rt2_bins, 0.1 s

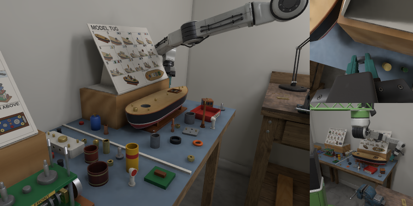R 808 273 73, -43 19 -88, 39 92 1, 19. Base. Camera -320 697 376, 90 -28 -32, -29 -96 3

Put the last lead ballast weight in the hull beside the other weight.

0 127 127 146 128 128 126 254 128 128 128
